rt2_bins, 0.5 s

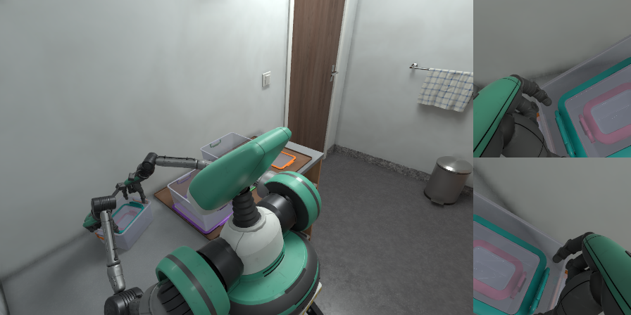R 698 74 113, -7 15 -99, 90 44 0, 52, tips 14 2 125, 15 92 125, 6 45 63, -10 43 56, -22 42 51. L 627 230 110, 7 -14 -99, -90 -44 0, 52, tips 13 0 125, 14 -91 125, 6 -45 62, -10 -43 56, -22 -42 50. Base. Camera -277 349 866, 61 -58 -54, -71 -70 -6

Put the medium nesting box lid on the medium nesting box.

0 128 128 143 128 128 128 111 128 127 128 128 129 128 128 127 136 128 127 134 128 127 132 128 128 143 128 128 128 111 129 129 128 128 126 128 128 129 136 128 130 134 128 130 133 128 128 128
